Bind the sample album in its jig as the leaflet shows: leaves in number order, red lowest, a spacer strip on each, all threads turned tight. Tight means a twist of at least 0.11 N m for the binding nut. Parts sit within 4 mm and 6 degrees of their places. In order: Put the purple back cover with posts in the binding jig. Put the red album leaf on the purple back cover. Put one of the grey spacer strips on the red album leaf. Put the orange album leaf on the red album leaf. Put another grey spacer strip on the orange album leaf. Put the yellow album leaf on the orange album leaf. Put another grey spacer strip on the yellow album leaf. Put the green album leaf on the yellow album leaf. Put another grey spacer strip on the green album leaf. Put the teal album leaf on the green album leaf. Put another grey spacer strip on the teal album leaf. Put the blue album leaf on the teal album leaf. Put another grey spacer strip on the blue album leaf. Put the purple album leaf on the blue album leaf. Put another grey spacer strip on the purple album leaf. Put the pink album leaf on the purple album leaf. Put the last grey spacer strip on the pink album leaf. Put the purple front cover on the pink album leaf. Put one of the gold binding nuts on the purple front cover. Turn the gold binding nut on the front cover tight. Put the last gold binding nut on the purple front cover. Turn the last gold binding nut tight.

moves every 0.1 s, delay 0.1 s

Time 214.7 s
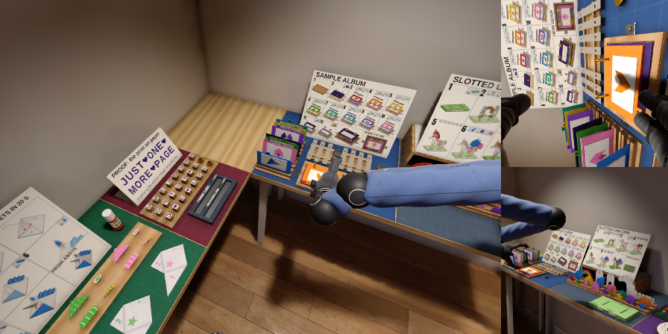C550 R566671391531545584466588465124t500425677i515572678m485571678e657582318

R523498524495506523500t500507500i500488500m500488500e522464481
R528501528492509526500t500508500i500489500m500488500e530489464
R528502527491510523500t500508500i500488500m500488500e521502470
R524501526491511518500t500508500i500488500m500488500
R523505528489514516500t500509500i500488496m500488495
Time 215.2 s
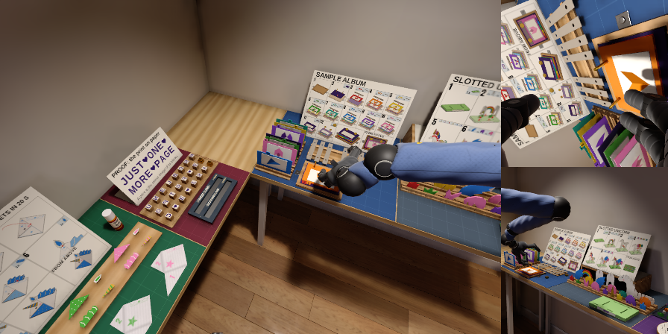C550 R579672405520563575430563466095t500436677i515554678m485553678e666574308

R523508532487518517500t500509500i500488490m500488489
R523510533485522516500t500510500i500487483m500487483e485497522
R523511532483523515500t500509500i500489487m500489488
R519512530482524514500t500511492i500490492m500490493
R516513528482524513500t500512487i500490498m500490498
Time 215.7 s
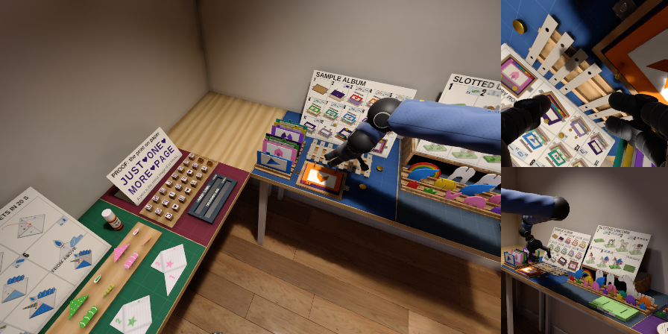C550 R593679421519586548405529486060t500450676i515533661m485533661e658574318

R513514526482525513500t500512484i500494499m500494499
R510516525482527514500t500512489i500495500m500495500e465499536
R507516522483526513500t500509494i500497500e463496536
R505513519485523512500t500507498e464494533
R502511512489518509500t500505500e471498524
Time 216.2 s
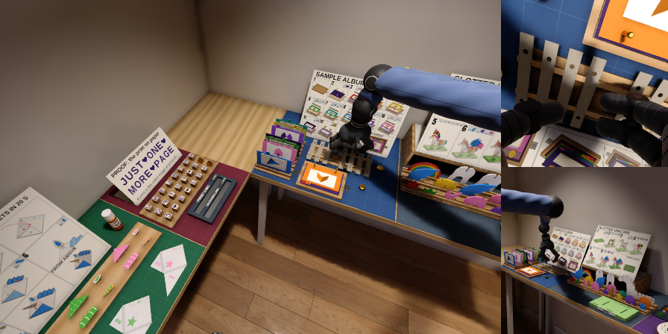C550 R599689433507599510404504528032t500469658i515524660m485524660e641573336

R501505507493512506500t500505501e480499515
R500502502497506503500t500504499i500499499m500499499e487500511
Rt500501500i500500499m500501500
Rt500501500i500501500m500501500
Ri500500501
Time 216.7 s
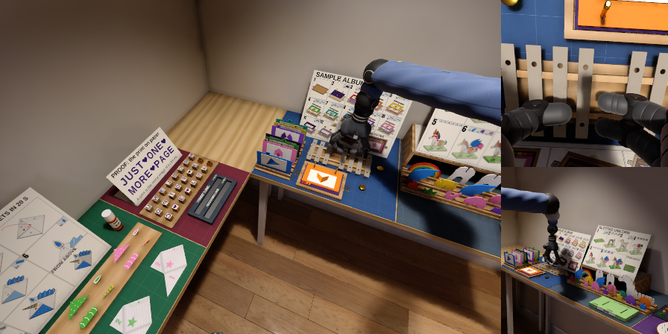C550 R600692436500600500410500543026t500475658i515523659m485523660e636573340

hold
R499503499500500500500e495501504
R499509499e493498506
R499513500e491501507
R500513500
